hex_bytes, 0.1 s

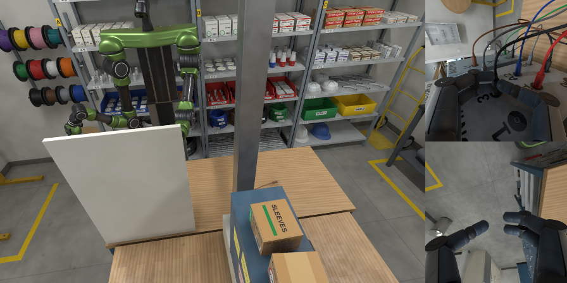R -856 891 1096, -1 97 -22, 100 0 -3, 22, tips 0 -20 129, 12 19 130, -12 19 131. L -368 848 723, -84 50 -20, 51 86 -3, 3, tips 0 10 126, 12 -10 130, -12 -11 131. Base. Camera 1113, -2 63 78, 100 3 0

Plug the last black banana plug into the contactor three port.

800800800800800800D388008008008008008008008008008267F8801800800800FFF800800800800800800800800800800800800
